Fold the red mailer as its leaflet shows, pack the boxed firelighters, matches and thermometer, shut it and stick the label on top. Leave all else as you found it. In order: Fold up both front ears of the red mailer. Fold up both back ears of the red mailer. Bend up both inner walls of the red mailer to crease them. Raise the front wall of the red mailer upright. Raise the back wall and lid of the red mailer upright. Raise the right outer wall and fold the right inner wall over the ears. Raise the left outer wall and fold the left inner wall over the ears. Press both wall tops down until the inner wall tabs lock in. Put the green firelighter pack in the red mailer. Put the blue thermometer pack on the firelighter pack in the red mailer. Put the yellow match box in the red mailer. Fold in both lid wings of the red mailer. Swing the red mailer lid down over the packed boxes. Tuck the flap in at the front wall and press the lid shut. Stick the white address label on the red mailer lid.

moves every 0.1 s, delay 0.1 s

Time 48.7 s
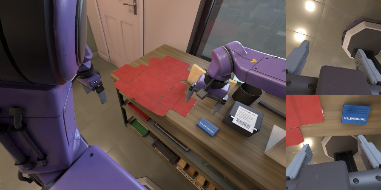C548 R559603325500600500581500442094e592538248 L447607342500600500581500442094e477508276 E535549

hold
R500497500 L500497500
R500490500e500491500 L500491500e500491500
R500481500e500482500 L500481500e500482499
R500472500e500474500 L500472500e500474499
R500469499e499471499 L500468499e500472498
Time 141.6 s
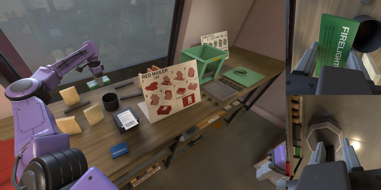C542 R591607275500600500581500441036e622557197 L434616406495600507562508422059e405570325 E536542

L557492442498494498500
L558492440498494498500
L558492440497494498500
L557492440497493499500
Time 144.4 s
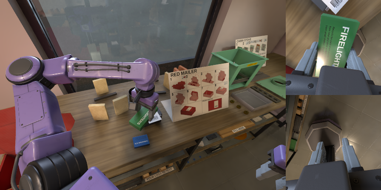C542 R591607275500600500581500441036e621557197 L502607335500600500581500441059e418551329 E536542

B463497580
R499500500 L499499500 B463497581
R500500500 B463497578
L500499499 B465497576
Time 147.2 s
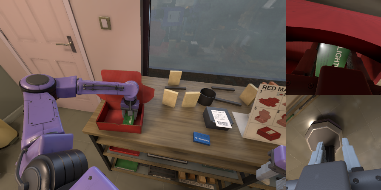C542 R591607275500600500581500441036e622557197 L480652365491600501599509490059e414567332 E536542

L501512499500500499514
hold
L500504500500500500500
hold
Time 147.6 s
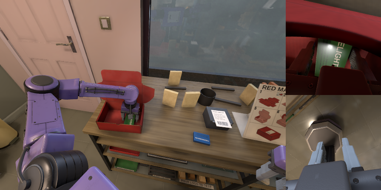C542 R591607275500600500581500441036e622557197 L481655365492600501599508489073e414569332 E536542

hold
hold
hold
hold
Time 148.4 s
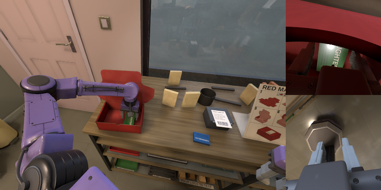C542 R591607275500600500581500441036e622557197 L481645365492600501599508487073e412567330 E536542

L521436493500528497500e500487497
L538446488500536497500e515480505
L556465482500540497500e532475514
L568480478500541497500e543474518
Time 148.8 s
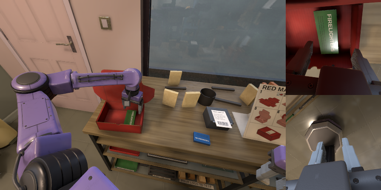C542 R591607275500600500581500441036e622557197 L491626362496600504588505453080e415561331 E536542

L574491476500541496500e551479520
L575496475499541495500
L575497475499542495500
L575497475500542495500
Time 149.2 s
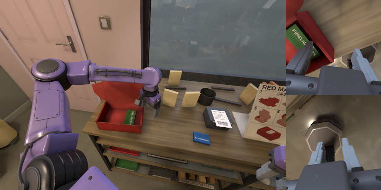C542 R591607275500600500581500441036e622557197 L515624354502600503557502418080e432555337 E536542

L576497476500542495500e558500512
L576497476500541494500
L575498476499541494500
L573497476500540494500e560510502
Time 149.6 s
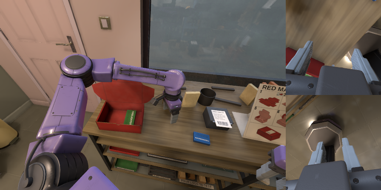C542 R591607275500600500581500441036e622557197 L540623346508600500512499401080e452555340 E536542

L568497478500537495500e557513499
L560498480500532495500e550514497
L540499487500522497500
L521500493
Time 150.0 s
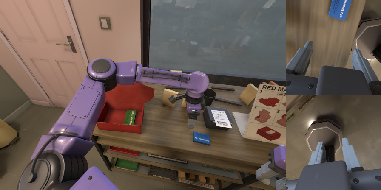C542 R591607275500600500581500441036e621557197 L560622339512599496474499403080e470558339 E536542

L506500499
hold
hold
hold
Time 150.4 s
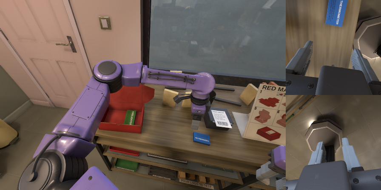C542 R591607275500600500581500441036e622557197 L562622339513599496471500404080e471559339 E536542

L511513497
L523528494
L535545490e537526493
L540554489
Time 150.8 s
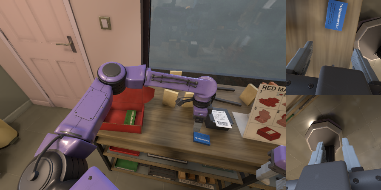C542 R591607275500600500581500441036e622557197 L566627338513599496471500404080e475560339 E536542

L536560490
L527559492
L517552495
L509541497501500499497e512525495
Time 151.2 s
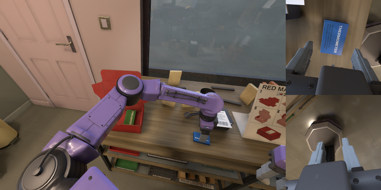C542 R591607275500600500581500441036e621557197 L577646335512599495471499404080e488571335 E536542

L504526499501500499496e505517498
L502514500500500499500
L501504501500500499497
L500501500
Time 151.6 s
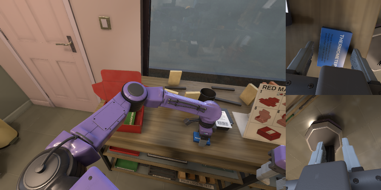C542 R591607275500600500581500441036e622557197 L579655334513599496471500404073e491577333 E536542

L500500500500500500497
hold
L500500500500500500497
hold
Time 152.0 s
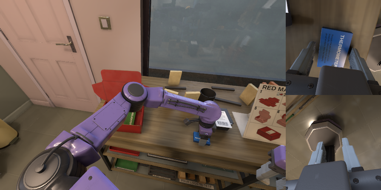C542 R591607275500600500581500441036e622557197 L579655334513599496471500404067e491577333 E536542

L499499500500500500497
hold
L500500500500500500497
L500500500
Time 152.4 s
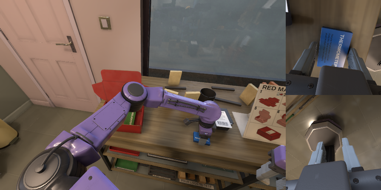C542 R591607275500600500581500441036e622557197 L579655334513599496471500404061e491577334 E536542

L500500500500500500497
hold
L500500500500500500497
hold
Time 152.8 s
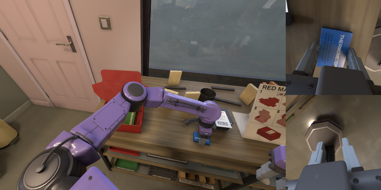C542 R591607275500600500581500441036e622557197 L579655334513599496471500404055e491577334 E536542

L500500500500500500497
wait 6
L500482500
L500461500500498500500
L498438501500491500500e491466502
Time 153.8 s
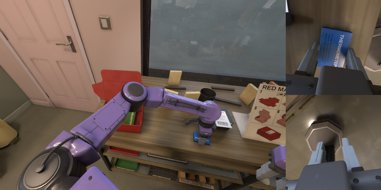C542 R591607275500600500581500441036e622557197 L579654334513599496471500404054e491577334 E536542

L492428502500483500500e485458502
L474434507500475500500e470456507
L454447513500469500500e453457511
L436468519500465500500e438465514
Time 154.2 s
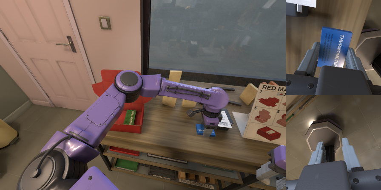C542 R591607275500600500581500441036e621557197 L575631336514599499490500400054e481560336 E536542

L425483523499464500500e430473512
L420493524499463501500e427480508
L419497524499463501500e427485503
L419497523499463501500e427490498
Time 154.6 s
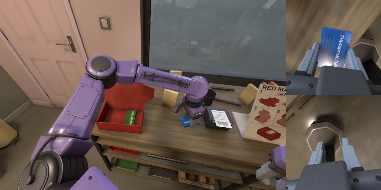C542 R591607275500600500581500441036e622557197 L551624343514599505531500405054e458552339 E536542

L419498523499464501500e427496493
L418498523499464501500e428502489
L418498524500464501500e429508485
L419497524500463501500e430515481
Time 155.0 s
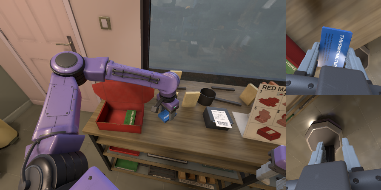C542 R591607275500600500581500441036e622557197 L524623351511599509567500426054e433552336 E536542

L419498524500463501500e433523478
L419499524499463501500e436533475
L421504523499464501500
L431522520500468501500
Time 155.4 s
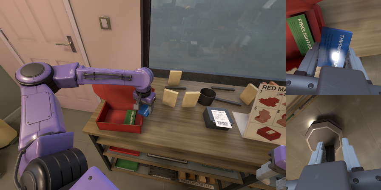C542 R591607275500600500581500441036e622557197 L497622360507599513591499460054e411562328 E536542

L445542516500472501500
L466557510500482501500
L483561505
L494554501500497501500
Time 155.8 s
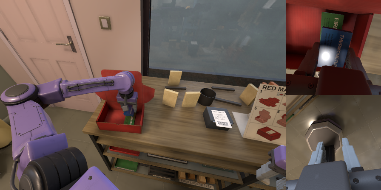C542 R591607275500600500581500441036e622557197 L481635365503599514599499488054e403574323 E536542

L498542500
L499526499
L499513499500500500516
hold
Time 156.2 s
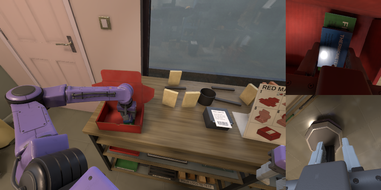C542 R591607275500600500581500441036e622557197 L479648365502599513599500489054e404573325 E536542

L500501500
hold
hold
hold
L500482500
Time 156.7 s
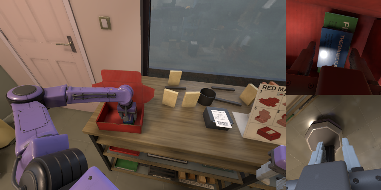C542 R591607275500600500581500441036e622557197 L479649365502599513599500489070e404574325 E536542

L501462499500501500500
L505442496499505501500
L511433489497511502500
L524437478496516502500
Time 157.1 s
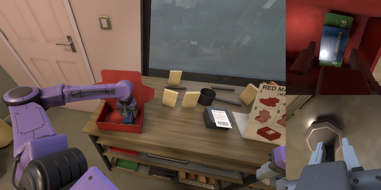C542 R591607275500600500581500441036e622557197 L480637364502599513599500486070e403572324 E536542

L537446466495518502500e522462512
L547458455495519502500e533455515
L553465450495520502500e540452515
L555469447495520502500e546451513
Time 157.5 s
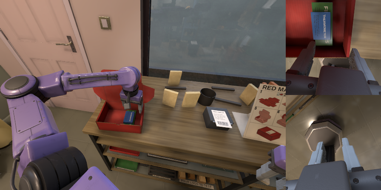C542 R591607275500600500581500441036e622557197 L492619353502600508594501467070e412559328 E536542

L554471448494520502500e549454510
L550474452494518502500e548461507
L544478458495516501500
L530486471
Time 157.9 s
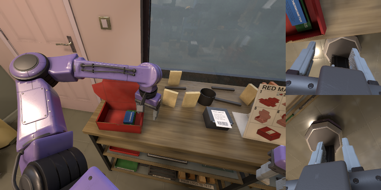C542 R591607275500600500581500441036e622557197 L509610337500600502585501447070e428545331 E536542

L516493485498506500500
L505498495
hold
hold
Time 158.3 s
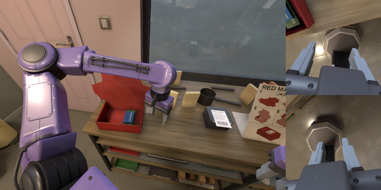C542 R591607275500600500581500441036e622557197 L515607331500600500581500441070e432542331 E536542

hold
B500500496
B500500485
B500500469
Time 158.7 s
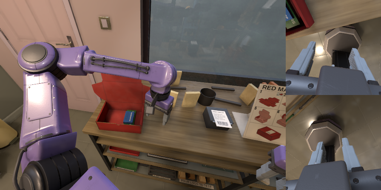C542 R591607275500600500581500441036e622557196 L515607331500600500581500441070e433542331 E536542

R501500499 L501500499 B500500453
B500500440
B500500431
R500500498 L501499499 B500500426
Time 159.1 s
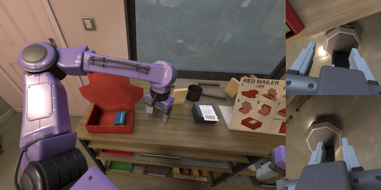C542 R591607275500600500581500441036e621557193 L515607331500600500581500441070e435542332 E536542

B500500425
B500500429
R500500500 L500500500 B500500437
B500500448
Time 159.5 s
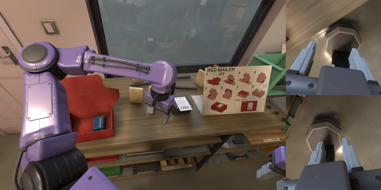C542 R591607275500600500581500441036e621557194 L515607331500600500581500441070e434542332 E536542

B500500461
B500500478
R499499501 L498500501 B502500490
R498499502 B507500490
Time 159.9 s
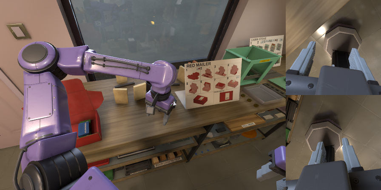C542 R591607275500600500581501441036e622557197 L515607331500600500581500441070e432542331 E536542

R499500502 B516500479
B526499464
R504502501 L504501501 B536498452
B543498442
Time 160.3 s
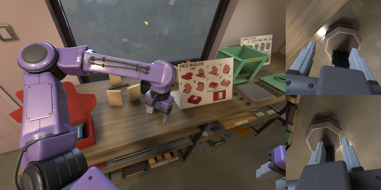C542 R591607275500600500581500441036e623557196 L515607331500600500580500441070e436542334 E536542

B549497435
R501500499 B554496427
B558496421
L502500500 B559496421
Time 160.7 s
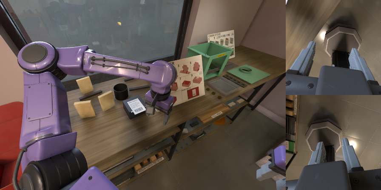C542 R591607275500600500581500441036e624557195 L515607331500600500581500441070e438542335 E536542

B559496420
B557496421
B554496426
B550496432
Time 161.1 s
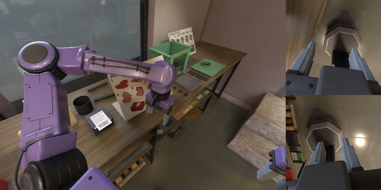C542 R591607274500600500581500441036e623557195 L515607331500600500581500441070e436542334 E536542

B544497441
B536498453
R498499499 B527498465
L497499498 B518499476
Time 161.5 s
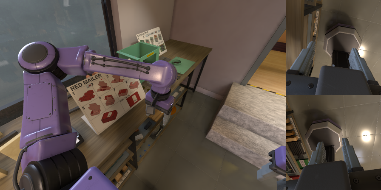C542 R591607274499600500581500441036e621557196 L515607331499600500581500441070e431542330 E536542

R497499499 B509499488
R498499500 L497499499 B506499498
B510499501
B519499504
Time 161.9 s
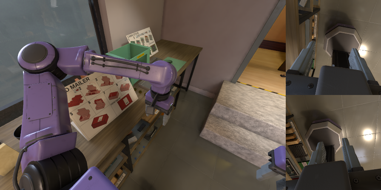C542 R591607275500600500581500441036e622557197 L515607331500600500581500441070e432542331 E536542

B529499507
B538500512
B546500515
B553500516
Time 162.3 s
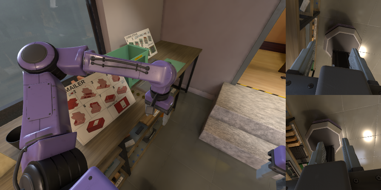C542 R591607275500600500581500441036e622557197 L515607332500600500581500441070e432542331 E536542

B559501517
B565501520
B569501519
B572501518
